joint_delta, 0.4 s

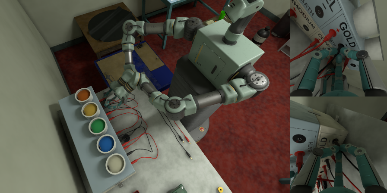R joints 79 46 -119 103 11 -60 -44, 636 -260 844, 87 6 -49, -50 13 -86, 2, tips 0 -6 144, 9 6 145, -9 6 145. L joints 79 -12 -102 72 49 -96 -52, 642 -157 935, 88 -1 -48, 48 -1 88, 9, tips 0 14 146, 10 -6 145, -11 -6 145. Torso joints 367. Base. Camera 677 295 1788, -26 -40 -88, -86 51 2

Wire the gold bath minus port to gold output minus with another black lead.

R499498504492494504500498t500500500i494496498m504496498 L498503503518504478513511t500504500i506496502m496496501 B499500499
